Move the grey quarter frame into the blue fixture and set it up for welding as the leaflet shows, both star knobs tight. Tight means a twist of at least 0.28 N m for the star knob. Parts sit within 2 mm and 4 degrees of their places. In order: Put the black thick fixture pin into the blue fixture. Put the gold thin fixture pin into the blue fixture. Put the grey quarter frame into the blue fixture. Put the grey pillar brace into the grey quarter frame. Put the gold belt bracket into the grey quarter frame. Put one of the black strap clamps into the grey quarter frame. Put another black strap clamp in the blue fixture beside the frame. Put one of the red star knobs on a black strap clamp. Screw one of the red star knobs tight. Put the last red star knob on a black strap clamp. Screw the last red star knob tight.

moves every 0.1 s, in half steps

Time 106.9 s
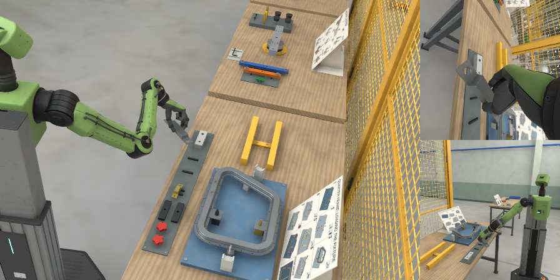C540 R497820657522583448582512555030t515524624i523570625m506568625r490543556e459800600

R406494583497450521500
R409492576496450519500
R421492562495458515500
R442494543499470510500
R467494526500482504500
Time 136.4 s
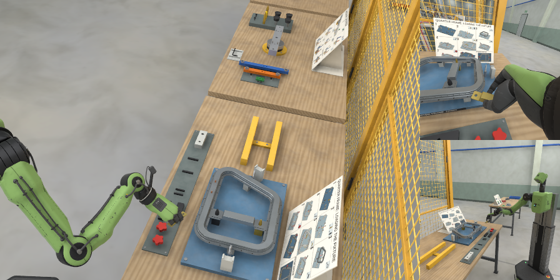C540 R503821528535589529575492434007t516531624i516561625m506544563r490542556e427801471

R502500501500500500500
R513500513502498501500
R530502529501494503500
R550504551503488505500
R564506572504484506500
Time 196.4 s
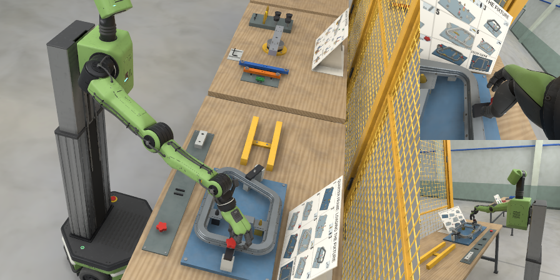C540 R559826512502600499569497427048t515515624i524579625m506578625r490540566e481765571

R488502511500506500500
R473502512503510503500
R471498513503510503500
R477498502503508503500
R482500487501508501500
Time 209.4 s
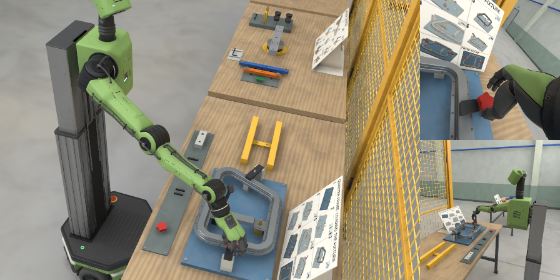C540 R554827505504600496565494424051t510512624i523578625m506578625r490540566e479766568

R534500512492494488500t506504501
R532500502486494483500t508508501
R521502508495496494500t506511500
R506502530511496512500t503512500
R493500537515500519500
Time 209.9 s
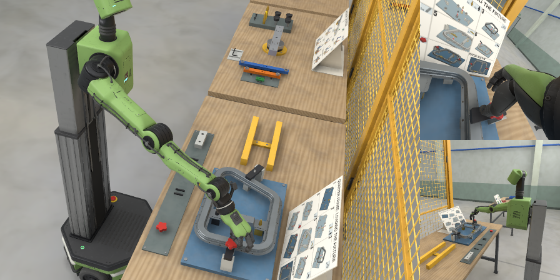C540 R560827510506600496569493428045t518518625i523578625m506578625r490540566e481765570

R482500528509506513500t498501500
R473502517505510506500t497497499
R470498515504510504500t497496499
R473500506503508503500t498497500
R481500491501508501500
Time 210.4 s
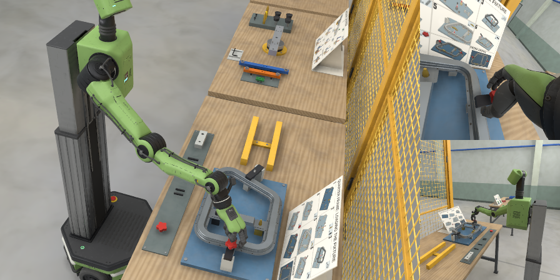C540 R554827514501600499564499423050t515515624i523578625m508583626r490540566e475778572

R477502478501510501500m499496500
R468502472501512501500m498494499
R461502476501512501500m498493499
R458502484501514501500m498493499
R460502501500512500500i499492500m499495499
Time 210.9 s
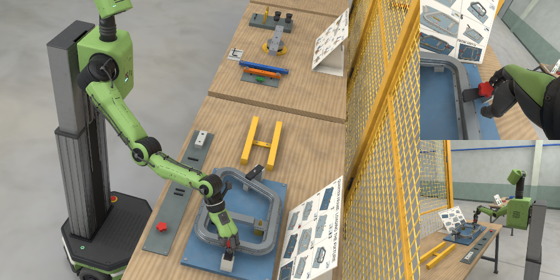C540 R547827509500600500555500417050t515515624i524583625m505577625r490540566e471780569

R467500514500508500500i500492500m500499500
R483500499500506500500i500491500m501502500
R501500469500502500500i500489500m501503501
R520500457499494499500i499492500
R535500467497488497500i499500500
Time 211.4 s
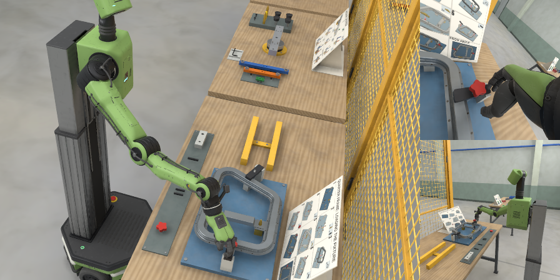C540 R546828504501600499555499416046t515515624i523574625m506578625r490540566e471779567

R540500484495484494500i500504500
R540496496493482493500
R531498507495486494500
R523496519499490499500
R523500522499492499500t503502500
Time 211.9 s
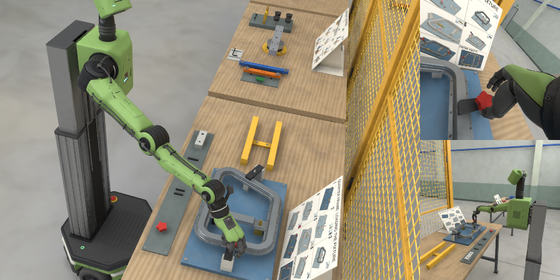C540 R554827504504600497564495424050t511513624i524578625m506578625r490540566e479766568

R529498519495492494500t505502500
R534498512490492490500t506504500
R534500501488494484500t507508500
R524500494489496485500t506510500
Rt503512500
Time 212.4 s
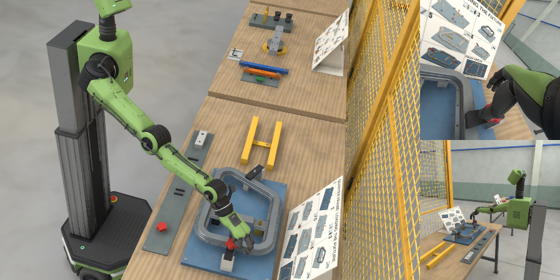C540 R561827506513598489568483429053t518510624i524578625m506579625r490540566e480767570

Rt501512500
Rt499512499
Rt498511499
R501498504503500503500t497511499
R498498527511500515500t496510499
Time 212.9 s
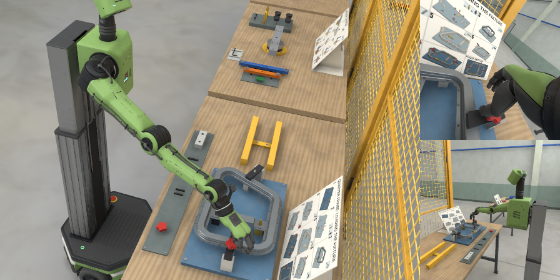C540 R561827507512599491568485428045t518518624i524578625m506579625r490540566e480768570

R490498539516500520500t496509499
R483500532514504517500t497501500
R477500519508508509500t499494501
R473500515504510504500t500492501
R471500510504510504500
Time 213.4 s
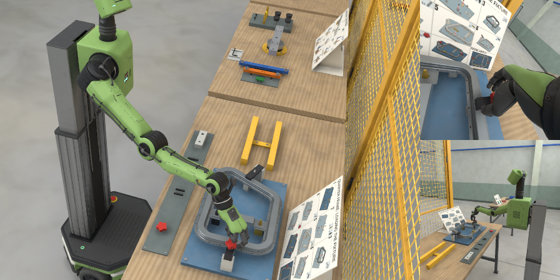C540 R555827514501600499565499424046t515517625i524578625m506579626r490540566e477775572

R479500495503508503500
R481500480501508501500
R470500471500510500500m498497499
R460500469500514500500
R451500474500514500500m497495499
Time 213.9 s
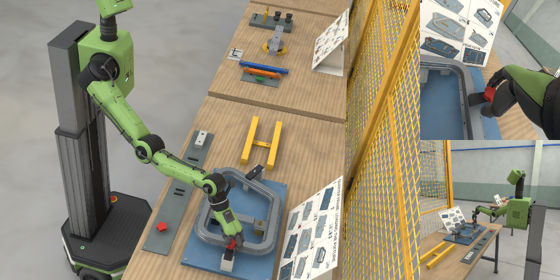C540 R550827510500600500558500419051t515515625i525581626m507583626r490540566e474778570

R451502488501514501500m497491499
R456502506500512503500m500497500
R463502499i495489499m501501500
R477502469i492482500
R493502454498496504500i491478500
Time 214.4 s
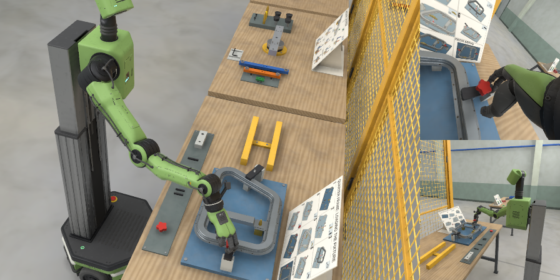C540 R546827508500600500554500416054t515515625i528590625m506578625r490540566e469783569

R519500477493472510500i493479499
R548498510485450517500i500498500
R547500527477440522500i502506500
R535500528471440522500i502506500
R512502519468446522500i502504500
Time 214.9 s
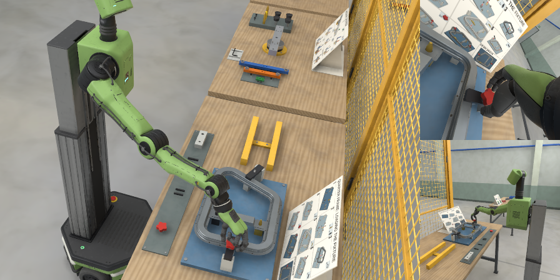C540 R553827508488597478586500449048t515515625i523578625m507578625r490540566e477773570

R501500507470454517500i501501500
R498502504476466512500
R500502503481478506500
hold
R500500500497496500500
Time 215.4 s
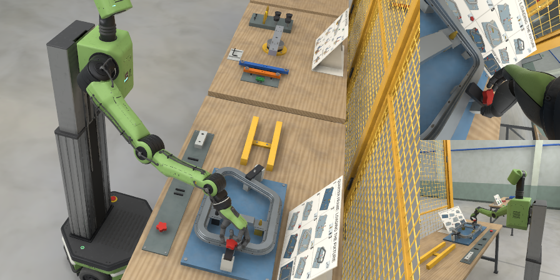C540 R553828509487591459595500470048t515515625i524578625m507578625r490540566e474781572

hold
R500500500500500500500
R500500500
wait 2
Rt500506499i500495500m500495500
hold
Rm500495500
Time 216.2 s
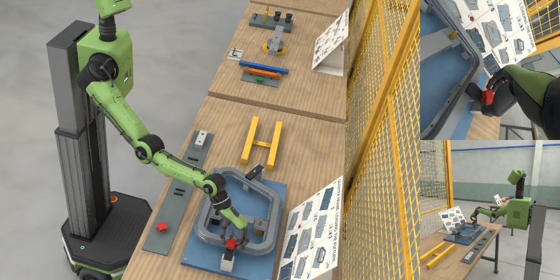C540 R553828508487590459595500470040t515520624i524574625m506575625r490540566e474781572

Rt500503500i500496500m500495500
hold
Rt500498500i499501500m500495500
Rm500495500
Rt500498500m500495500
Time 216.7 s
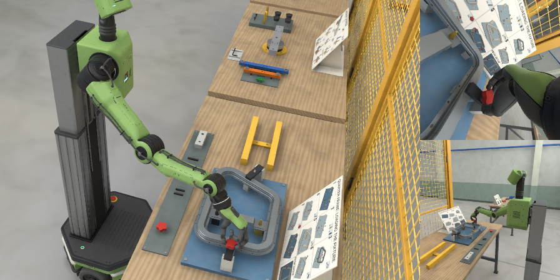C540 R553827508487590459595500470037t515519624i523574625m506568625r490540566e474780572

Rt500504500i500498500m500499500
Rt501518497i500491499m499493497r500500498
Rt503530491i499485497m499487494r500500497
Rt502523494i499489498m499489496r500500497
R500498500503502500500t503525493i498486497m500487495r500500497
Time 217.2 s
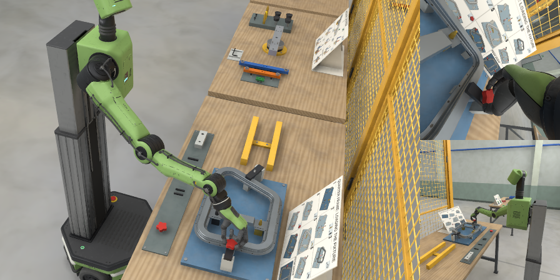C540 R553828508487590459595500470030t514524624i524572625m506566625r490541563e474780572

R500498500509510497500t504528491i498484496m500485494r500500497
R500498497516520493500t505531489i498483496m500484494r500500497
R499496496523530489500t506533488r500500497
R497496494527540485500t507534488m499484494r500501497
R496496493530546483500t509534488
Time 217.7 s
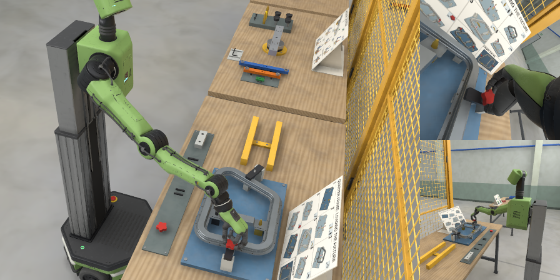C540 R553828508488596477587499451029t510523624i524570625m507566624r490541559e477773571

R493496493530552480500
R492498494529556476500t513535487r500501498
R489498494526560473500
R489500497524560470500t516535487
R490500498521558467500
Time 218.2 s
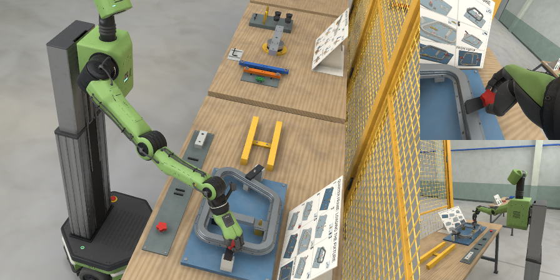C540 R553827508510599504549499413029t506524623i524569625m507567625r490542556e476773569

R489502500518554467500t518534487m498482493r500501500
R490502501515548467500t521534487m498481492
R490504501511542465500
R491504503510536466500t524534487i497485495m498479491
R494504503508528471500
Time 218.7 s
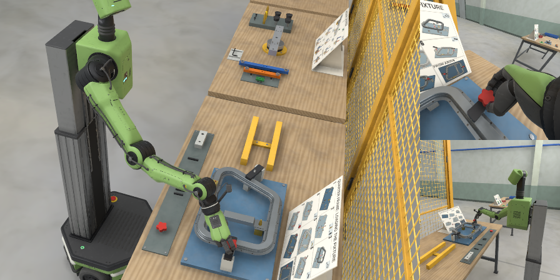C540 R551827507541591506514500401024t508528622i523566625m506567625r490543556e467786570

R501502504504518475500t511530489i498488496m499481492
R508500506502512482500
R510500505502508487500
Rt513525492
hold
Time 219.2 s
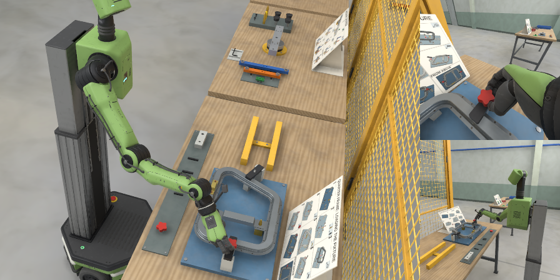C540 R551828507551586504506501400020t505532621i524567625m506567624r490543556e462791570

hold
R510500505
R508500503
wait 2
Rt509515496i499492498m500489497
Rt502503500i500499500m500498500
Rt500499500i500501500m500501500
Rt501497500i500502500m500502500
Rt502496500i500503500m500503500
R508500503t504491501i500506500m501505500r500499501
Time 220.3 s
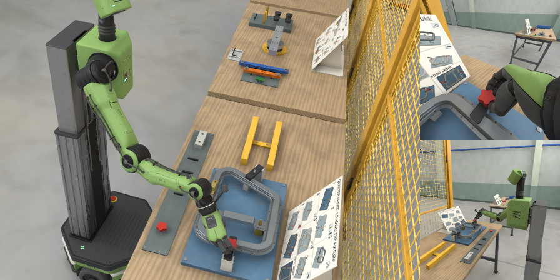C540 R551827507551586503506500400026t502530621i524570625m505571625r490543556e462791570

Rt508480503i499514500m501515500r500498505
Rt514478503i499510500m501516500r500497507
R503500500499500499500t513484502m500509500r500498506
R499500499t505497501i500501500m500499500r500499505
Rt500503500r500500503
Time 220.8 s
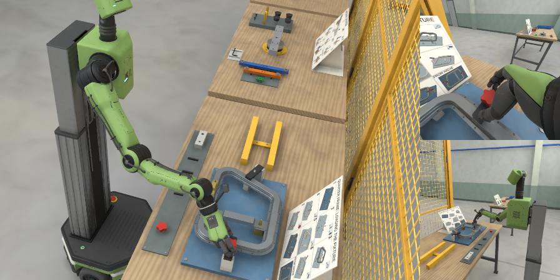C540 R552827508552585503506500400062t516507624i523582625m506585625r490540564e462791570

Rt498505500
R500498500t499503500
hold
R501498501
hold
R501496501
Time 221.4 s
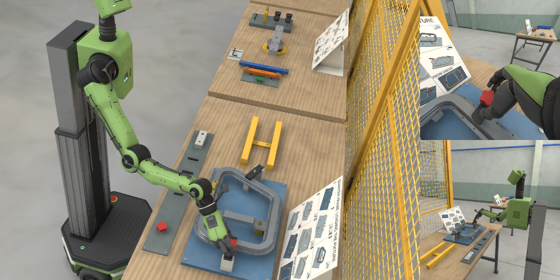C540 R552827508552585503506500400056t515511624i524582625m506583625r490540566e462791570

R501486501
R501474501
R501470501
R500474500500502500500
R500486500
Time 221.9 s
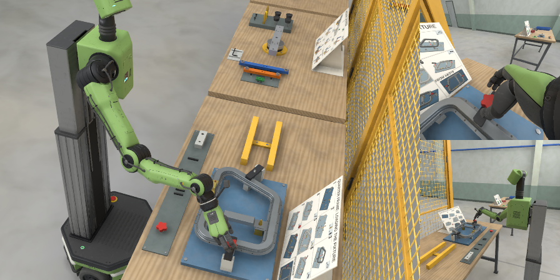C540 R552822508552585503506500400056t515511624i524582625m506583625r490540566e462790570

R500494500
hold
hold
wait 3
R483500505491492508500
R463500513484482518500
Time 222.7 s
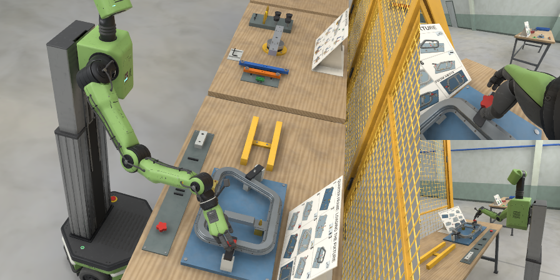C540 R551821508550586502507498400056t515511624i524582625m506583625r490540566e461791569

R441502522475474526500
R431500532469468532500
R424500541468464536500
R423500547469462537500
R423502553469462537500
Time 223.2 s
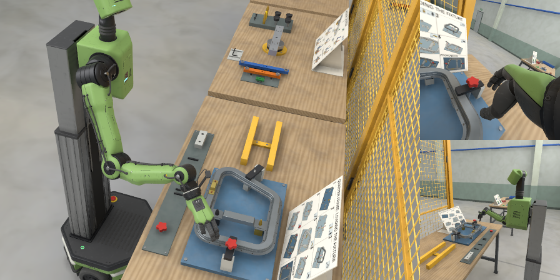C540 R532821516525596488539478410056t515511624i524582625m506583625r490540566e442801569

R425504554470462539500
R422504554472464540500
R420506555473464539500
R419508554475462540500
R420510553476462542500
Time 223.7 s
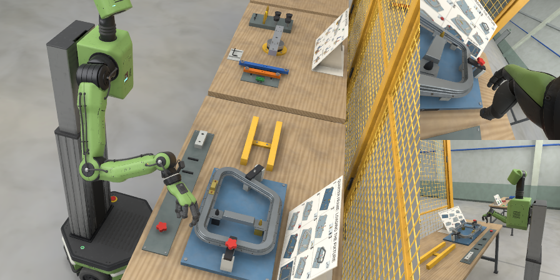C540 R509822529500594466574477436056t515511624i524582625m506583625r490540566e421806568

R423518553476462542500
R428532551479460539500
R438556545486464532500
R452574534493468525500
R472572520500478514500
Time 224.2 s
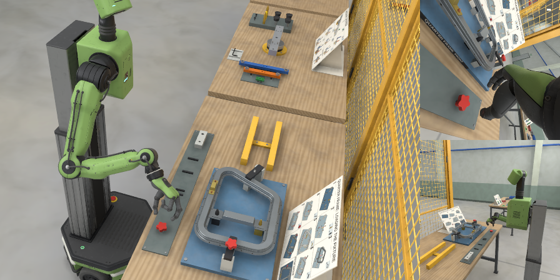C540 R491832539486585449595496468056t515511624i524582625m506583625r490540566e402806570

R488556511503490506500
R497532506
hold
R501502501500500500500
hold
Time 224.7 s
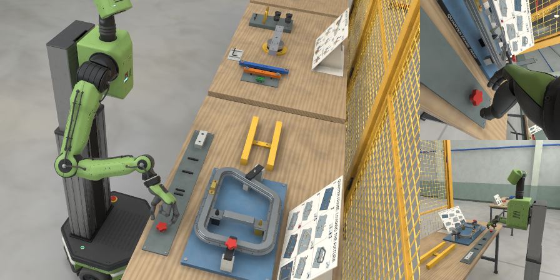C540 R489840541487585449596499472056t515511624i524582625m506583625r490540566e399807573

R500500500
hold
hold
R501518501501498501500
R501536501504496502500
R500542503
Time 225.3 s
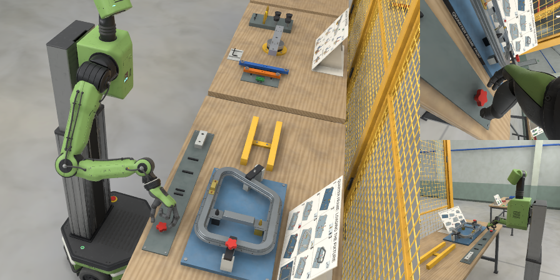C540 R489845541487586450597500474056t515511624i524582625m506583625r490540566e399808574

R500538503504498499500
R500524500
R500510500
hold
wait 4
Rt500505500i500495500m500495500
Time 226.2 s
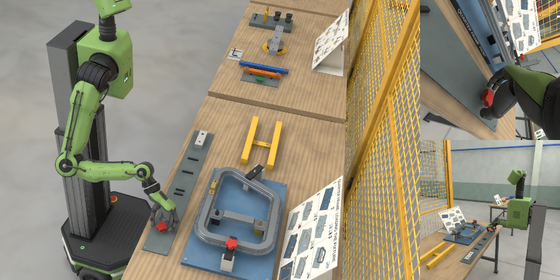C540 R489849541488587452597500474056t515511624i524582625m506583625r490540566e399809576

hold
Ri500495500m500495500
Rt500504500i500495500m500495500
Rt500504500i500495500m500495500
Ri500495500m500495500
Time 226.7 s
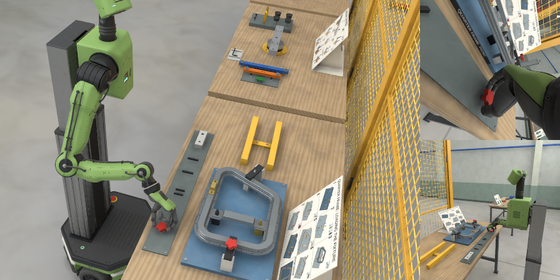C540 R489849541488587452597500474041t515518624i524574625m506574625r490540566e399809576

Rt500504500i500495500m500495500
Rt500504500i500495500m500495500
Rt500499500i500495500m500501500
Ri500495500m500501500
Ri500495500
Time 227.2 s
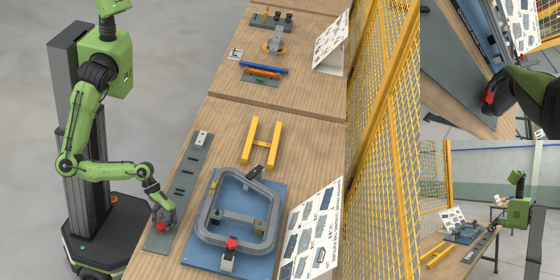C540 R489849541488587452597500474035t515519624i524566625m506572625r490540566e399809576

Ri500495500
Ri500495500
Ri500495500
Rt500502500i500499500m500499500
Rt501508499i499498499m500497499
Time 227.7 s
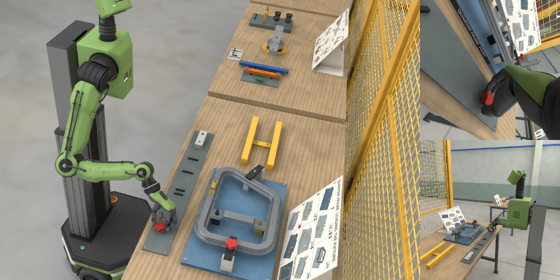C540 R490849541488587452597500474034t515518624i524561626m506572625r490540566e399809576

Rt501511499i499497499m500496499r500500497
Rt501509499
R500490500500502500500t501509499i499493498m500496499r500500497
R500474500499504501500t501510498i499492497m500495499r500500497
R504452499497506500500t501512498i499491497
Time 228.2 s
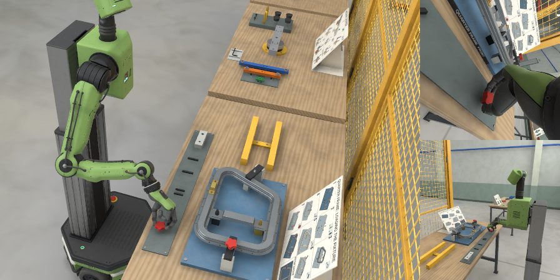C540 R489846541487586452596500473030t515521624i524562626m506569625r490540562e399809575

R507432499496508501500r500500497
R508416500493508501500i499493498r500501497
R508412503493508501500t502514498i499492498
R522420512496504498500t502515497m500495498r500501498
R550438527502496496500t502516497i498491497m500494498r500501498
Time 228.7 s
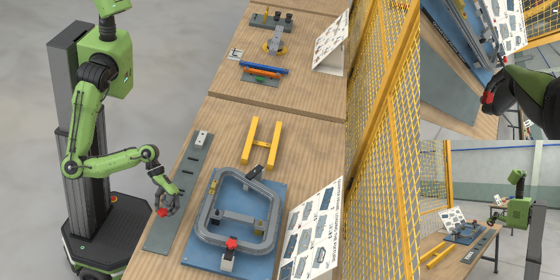C540 R492826542484584448594498467029t515521625i525561626m506569625r490541558e407807571

R578462542507488493500
R596484550510482493500r500501499
R600494554510478493500
R594492557509478492500
R578490551506480492500t502517496i498490497m499493498
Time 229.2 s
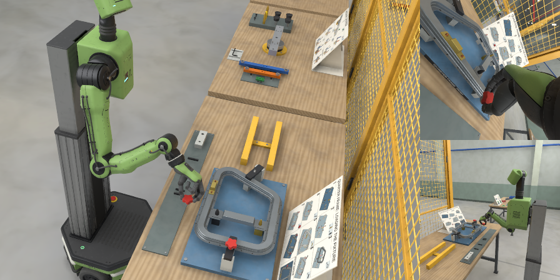C540 R516821555497589454598495482029t515521625i524561626m507569625r490543556e431815586

R554490537504486493500
R532494522502492496500
R514498512t502512498i499492498m500496499
R504500504501498499500r500501500
Ri499492497
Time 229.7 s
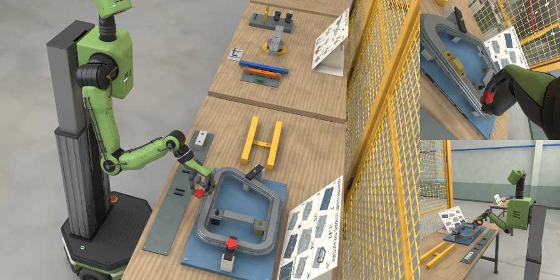C540 R524820560503590456599492490029t515521625i524561626m506569625r490543556e438816591

hold
hold
hold
hold
R500500500500500500500 B500500505
